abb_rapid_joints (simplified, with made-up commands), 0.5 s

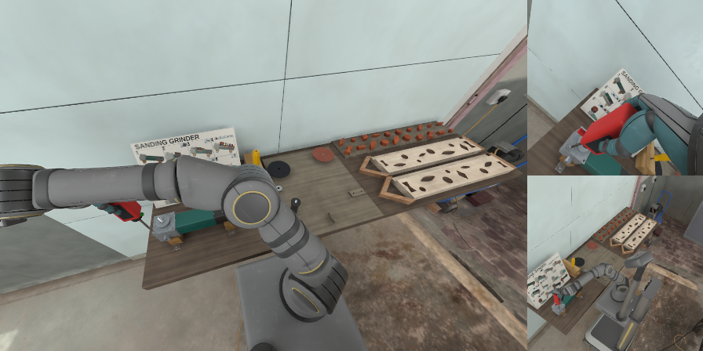R joints -34 35 56 65 115 -89 -97, 341 431 289, -1 0 -100, 100 -2 -1, 36, tips 10 14 104, 17 62 105, 3 63 105. Torso joints 585. Base. Camera 14 139 674, 63 -17 -76, -27 -96 0
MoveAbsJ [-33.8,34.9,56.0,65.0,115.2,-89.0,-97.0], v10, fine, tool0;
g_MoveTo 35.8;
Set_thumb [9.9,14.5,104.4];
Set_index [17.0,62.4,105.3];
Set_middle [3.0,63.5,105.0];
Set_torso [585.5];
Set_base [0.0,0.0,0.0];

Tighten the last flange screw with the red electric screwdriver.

MoveAbsJ [-33.5,35.0,56.0,66.2,115.2,-88.2,-96.1], v20, fine, tool0;
g_MoveTo 20.4;
Set_thumb [13.9,46.5,93.4];
Set_index [16.4,41.8,99.3];
Set_middle [4.0,49.5,100.0];
Set_base [-0.1,0.0,0.0];
